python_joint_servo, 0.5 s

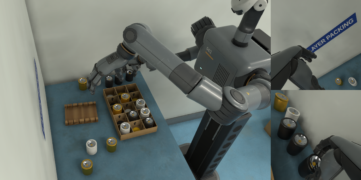R joints -41 22 7 117 -8 -59 65, 284 -512 63, 0 -1 -100, 50 -86 1, 62, tips 17 7 123, 27 86 125, 6 86 125, -13 41 67. L joints 101 42 -64 74 -107 87 -127, 620 -19 534, 0 0 -100, -100 0 0, 96, tips 17 13 122, 29 -106 123, 6 -107 125, -18 -107 121. Torso joints 786. Base. Camera 841 611 1186, -34 -61 -71, -91 39 9
right.servo_j([-0.707, 0.388, 0.124, 2.041, -0.140, -1.022, 1.133])
right.gripper.move(0.062)
right.move_thumb(0.017, 0.007, 0.123)
right.move_index(0.027, 0.086, 0.125)
right.move_middle(0.006, 0.086, 0.125)
right.move_ring(-0.013, 0.041, 0.067)
left.servo_j([1.765, 0.733, -1.110, 1.296, -1.875, 1.514, -2.215])
left.gripper.move(0.096)
left.move_thumb(0.017, 0.013, 0.122)
left.move_index(0.029, -0.106, 0.123)
left.move_middle(0.006, -0.107, 0.125)
left.move_ring(-0.018, -0.107, 0.121)
torso.move(0.786)
base.move(0.000, 0.000, 0.000)

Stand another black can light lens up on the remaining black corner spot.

right.servo_j([-0.708, 0.387, 0.124, 2.041, -0.141, -1.020, 1.133])
right.gripper.move(0.047)
right.move_thumb(0.017, 0.015, 0.123)
right.move_index(0.026, 0.077, 0.125)
right.move_middle(0.006, 0.078, 0.125)
left.servo_j([1.765, 0.734, -1.110, 1.297, -1.875, 1.514, -2.215])
